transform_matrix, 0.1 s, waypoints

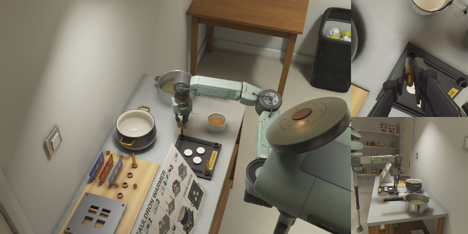R 688 -215 123, 0 0 -100, -74 -68 -1, 14. Base. Camera 46 905 1506, 36 -59 -72, -86 -51 -1
matrix: 0.676 -0.737 0.003 0.688 -0.737 -0.676 0.005 -0.215 -0.002 -0.005 -1.000 0.123; gripper: 0.014
base: 0.000 0.000 0.000

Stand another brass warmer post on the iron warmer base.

matrix: 0.680 -0.733 -0.001 0.687 -0.733 -0.680 0.002 -0.220 -0.002 0.000 -1.000 0.107; gripper: 0.008
base: 0.001 0.001 0.000
